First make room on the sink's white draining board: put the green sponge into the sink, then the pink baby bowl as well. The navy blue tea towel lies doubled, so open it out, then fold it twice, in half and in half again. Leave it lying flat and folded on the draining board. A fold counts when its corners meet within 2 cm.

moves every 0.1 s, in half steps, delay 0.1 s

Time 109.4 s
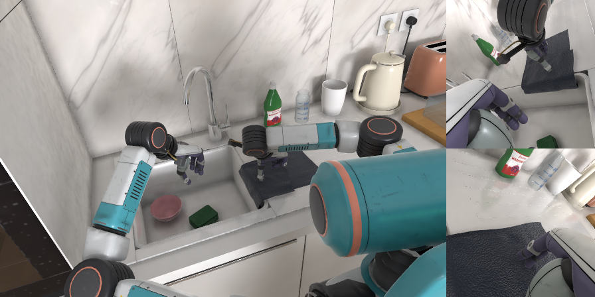C537 R525676450500600499560501580074t515502622i524592622m506590623r491532579l482532570e591626415 L467646415500600500441500419033t515476622i521429623m505429622r487428619l473426608e433636329

R548496522500468500500
R552504524498466502500
R552504524500466502500
R555504520500464500500
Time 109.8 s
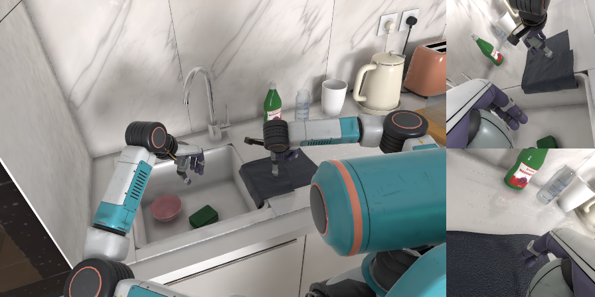C537 R535675454500600499539501592075t515502622i524592622m506592623r491532579l482532570e606624417 L467646415500600500441500419033t515476622i521429623m505429622r487428619l473426608e433636329

R555504520500464500500
R552504522500466500500
R552504524500466500500e565496487
R552504522500466500500e568498483
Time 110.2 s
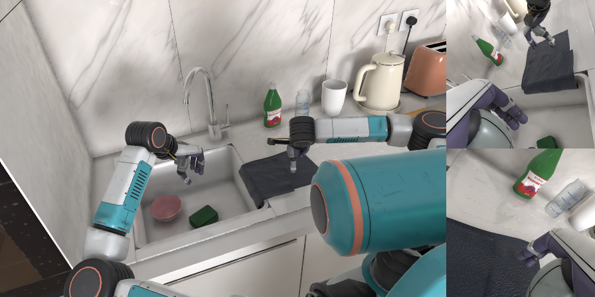C537 R546675458500600500512500599075t515502622i524592622m506592623r491532579l482532570e623625415 L468646415500600500441500419033t515476622i521429623m505429622r487428619l473426608e433636329

R551506520500468502500e560502483
R545510520500470502500
R533518517500478500500
R523528512500488500500
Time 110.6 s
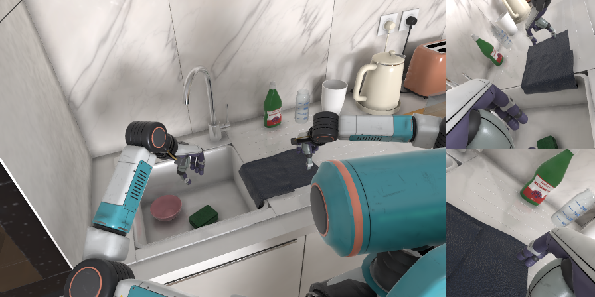C537 R557676462500600500489500599075t515502622i524592622m506592623r491532579l482532570e638625411 L468646415500600500441500419033t515476622i521429623m505429622r487428619l473426608e433636329

R511530507498494500500
R506526504
R502516502
hold
